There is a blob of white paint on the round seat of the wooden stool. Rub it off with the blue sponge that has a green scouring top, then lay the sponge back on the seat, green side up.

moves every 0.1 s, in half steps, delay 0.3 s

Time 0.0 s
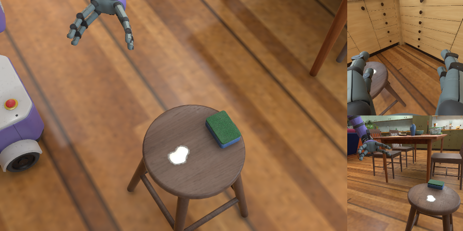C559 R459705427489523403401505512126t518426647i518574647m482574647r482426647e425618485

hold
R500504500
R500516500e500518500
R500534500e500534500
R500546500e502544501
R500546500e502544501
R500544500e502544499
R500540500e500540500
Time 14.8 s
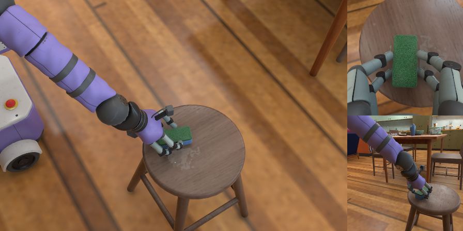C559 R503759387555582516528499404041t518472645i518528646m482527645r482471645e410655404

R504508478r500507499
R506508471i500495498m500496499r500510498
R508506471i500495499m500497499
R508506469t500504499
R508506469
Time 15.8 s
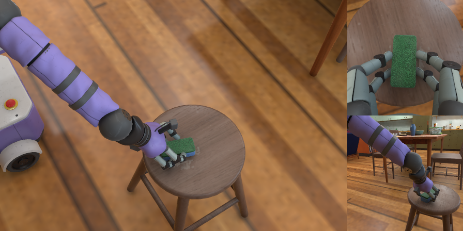C559 R507759374555582516529500404041t518471645i518527645m482525645r482469645e413663402

hold
hold
hold
hold
hold
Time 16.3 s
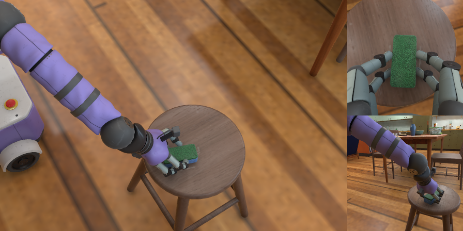C559 R508759371555582517529500404041t518471645i518527645m482525645r482469645e414667402

hold
R505492503500508500500
R510486505500518500500
R517480516498526501500r500508499
R523480521498534501500m500495499
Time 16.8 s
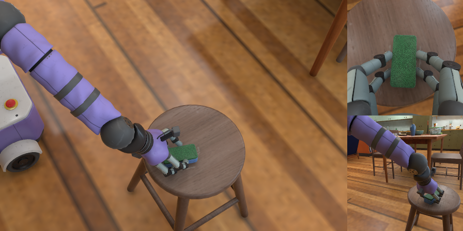C559 R508758372555582514524501403041t518471645i518527645m482526645r482470645e414665402

R528480525500536500500t500502500
R531486527500536500500
R533490528500536500500
R531494529500536500500
R532494526500536500500
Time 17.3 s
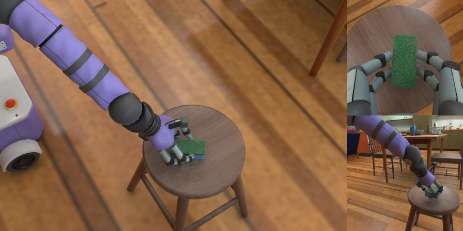C559 R515754377557582498495500400041t518471645i518527645m482526645r482470645e420656414

R532496526498536501500
R533500528498538501500
R533500528500538500500
R532502526500536500500t500503499
R532504526500536500500
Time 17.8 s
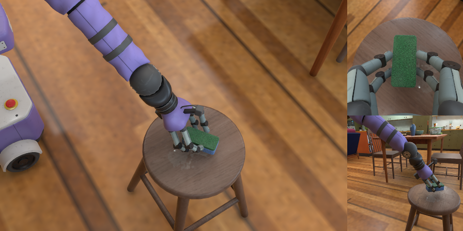C559 R524753384551582476458500409041t518471646i518527645m482526645r482470645e432657436

R533506528500538500500
R531508527498536501500m499495499
R527512521498530499500m499495499
R524518518499524498500m499495499r499508498
R516522512500514500500m499495499r499508498
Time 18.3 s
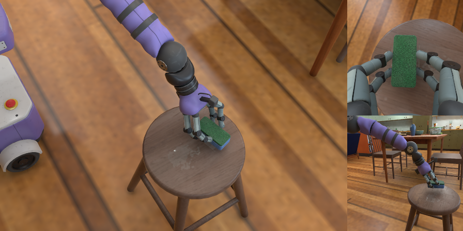C559 R532754390541583462432500427040t518471645i518527645m482526645r482470645e442672457

R509522508m499495499r499508498
R503514503m499495499r499508499
Rr499508499
R500502500i499493498m499494499r499507499
Ri499493498m499494499r499507499
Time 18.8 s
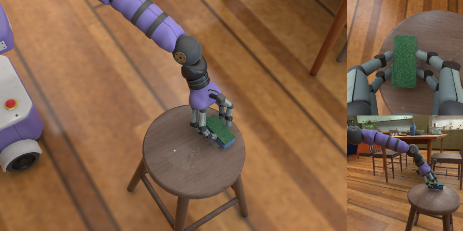C559 R536759393537582457424500435040t518472645i518528645m482526645r482471645e443684459

R498500499i499493498m499494499r499507499
R485488490m499494499r499507499
R467478480i499493499m499495499r499508499
R447476467i499494499m499495499r499508498
R430482460i499494499m499495499r499508498
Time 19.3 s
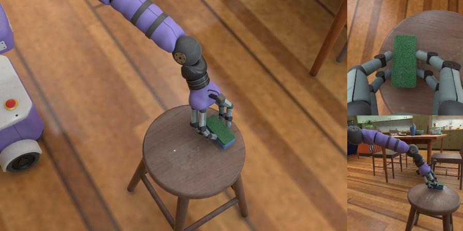C559 R534757392537582457424500435040t518471645i518527645m482526645r482470645e443681459

R421488456i499494499m499495499
R421494456i499494499m499495499
R421500456i499494499m499495499r499508499
R423504457m499495499r499508499
R433510463m499494499r499508499
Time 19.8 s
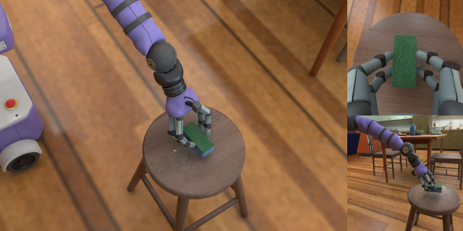C559 R516754382537582457424500435040t518471645i518527645m482526645r482471645e439662458

R446514470i499493498m499494498r499508498
R465516481i499493498m499494498r499508498
R480518489i499493498m499495498r499508498
Ri499494499m499495499r499508498
R498504499i499494499m499495499r499508498
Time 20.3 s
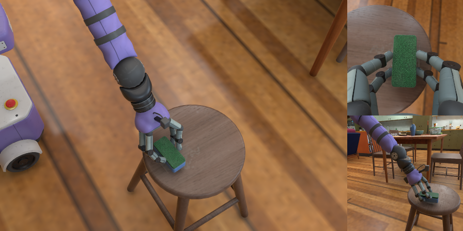C559 R500757373537582457424500435040t518471645i518527645m482526645r482470645e433651446

R500500500i499494499m499495499r499508498
Ri499494499m499495499r499508499
R502498501i499494499m499495499r499507499
R510502507i499494499m499495499r499507499
R517506516i499494498m499495499r499508498
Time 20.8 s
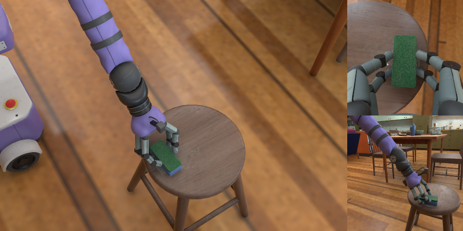C559 R498759372537582457424500435040t518471645i518527645m482526645r482471645e433652445

R520506519t500502500i499493498m499495499r499508498
R522508519i499493498m499494499r499507498
R523506521i499493499m499494499r499507499
R523508523i499493499m499493499r499506499
R523508523i499493499m499493499r499506499
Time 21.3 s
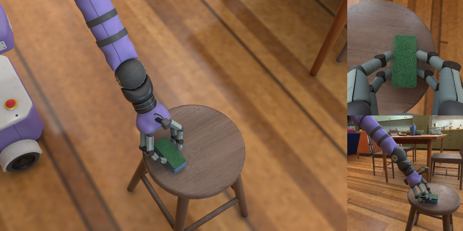C559 R503759376537582457424500435040t518472645i518528645m482527645r482471645e435655449

R523508523i499492498m499493499r499507499
R523508523i499492498m499493499r499507499
R523508523i499492498m499493499r499507499
R524508524i499492498m499493499r499507499
R521508521i499492498m499493498r499507499
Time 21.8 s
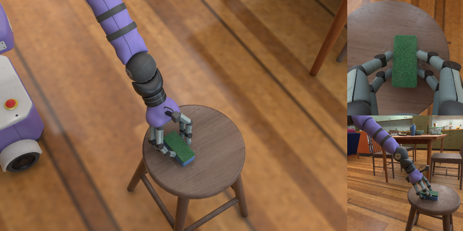C559 R509759381537582457424500435040t518472645i518528645m482527645r482471645e438659456

R513508515i499492498m499493498r499507499
Ri499492498m499493498r499507499
Ri499492498m499493499r499507499
Ri499492498m499493499r499506499
R502498501i499492498m499493499r499506499
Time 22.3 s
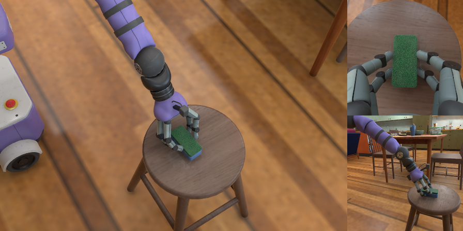C559 R513759384537582457424500435040t518472645i518528645m482527645r482471645e439662460

R510486505i499492498m499493499r499506499
R524474510i499493499m499494499r499507499
R542470517i499493499m499494499r499508499
R560474520i499494499m499495499r499508498
R570488526i499494498m499495498r499508498
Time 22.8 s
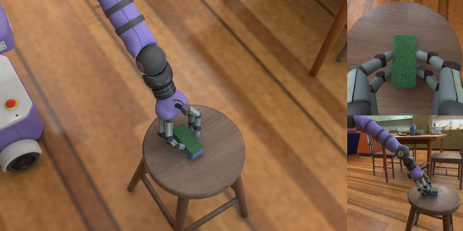C559 R515756386537582457424500435040t518471646i518527645m482526645r482470645e439663461

R570500526i499494498m499495498r499508498
R558516521i499494498m499495498r499508498
R542524515i499494498m499495499r499508498
R524526510i499494499m499495499r499508498
R512522505i499494499m499495499r499508498
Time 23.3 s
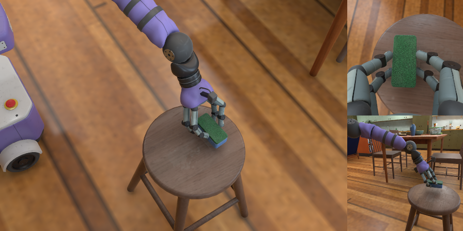C559 R533755392537582457424499435040t518471646i518527645m482526645r482470645e443678462

R504512501i499494499m499495499r499508498
R500504500i499494498m499495499r499507498
Ri499494499m499495500r499507499
Ri499493499m499495499r499507499
Ri499495499m499496499r499506499
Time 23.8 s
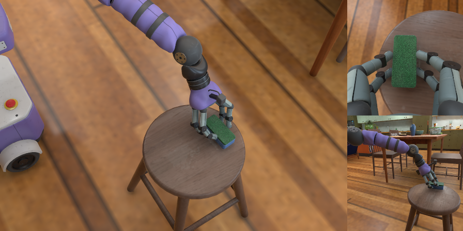C559 R536759393537582457424500435040t518472645i518527645m482526645r482471645e443685459

Rt500501500i500498500m500499500r500502500
Rt500499500i500501500m500501500r500499500
Rt500498500i500501500m500501500
Rt500498500i500502500m500502500r500498500
Rt500497500i500502500m500502500r500498500
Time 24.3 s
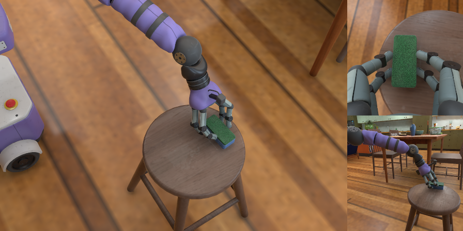C559 R536759393537582457424500435042t518471646i518529645m482527645r482469645e443685460

Rt500494500i500506500m500508500r500494500
Rt500489501i500513501m500516501r500486501
Rt500486501i500516501m500523501r500480501
Rt500489501m500523500r500479501
Rm500519499r500483500
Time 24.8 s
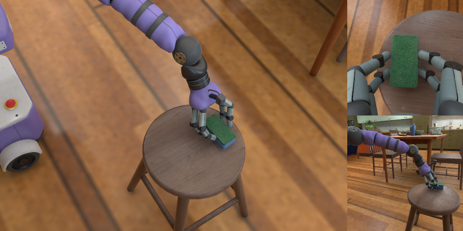C559 R536759394537582457424500435060t518462646i518538646m482536646r482462646e443685460

Rm500513499r500489499
R500498500t500496500i500504500m500501500r500490499
R499480502t500491500i500509500m500500501r500487499
R497454505t500486500i500514500m500504501r500488499
R491428511499500498500t500486500i500517500m500511501r500491501
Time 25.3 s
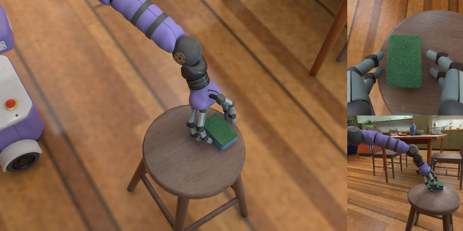C559 R536759393537582457424500435079t518453647i518547647m482558645r482442646e443684460

R481414522498500499500t500484500i500518500m500515500r500491501
R473410535495500497500t500487500i500514500m500513500r500495501
R465420539495500497500t500491500
R467434537497502497500t500495500i500503500
R473454531498502499500
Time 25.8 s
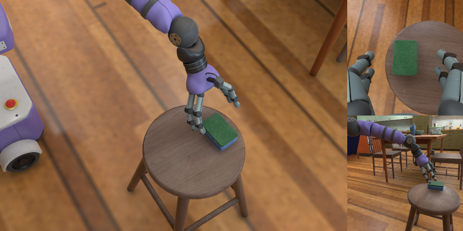C559 R532740398539581456424500435125t518430647i518571647m482571646r482426646e441667470

R484476517
hold
R500500500500500500500t500501500
hold
hold
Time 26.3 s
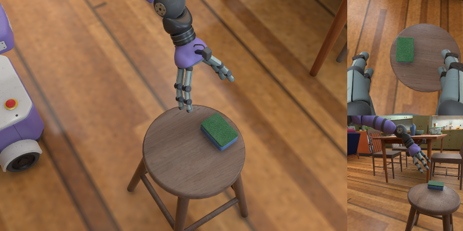C559 R526729405539579454424500435126t518425647i518574647m482575646r482426646e436656480

hold
hold
hold
hold
hold
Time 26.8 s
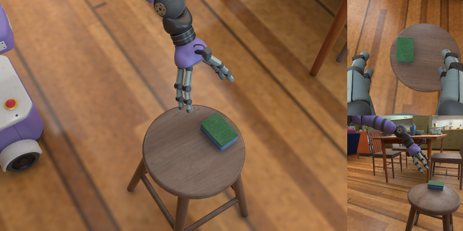C559 R526729405540579454424500435126t518426647i518574647m482575646r482426646e436656480

hold
hold
hold
hold
hold
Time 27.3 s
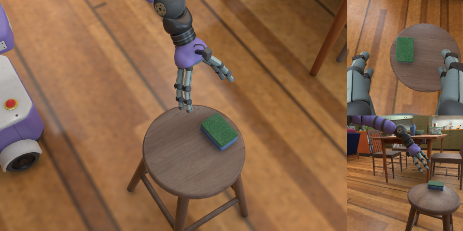C559 R526729405540579454424500435126t518426647i518574647m482575646r482426646e436656480

hold
hold
hold
hold
hold
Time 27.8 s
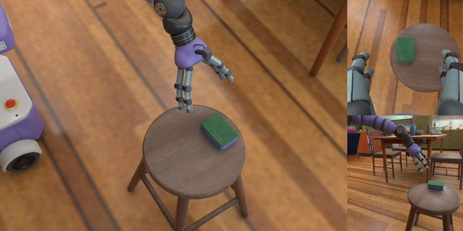C559 R526729405540579454424500435126t518426647i518574647m482575646r482426646e436656480

done
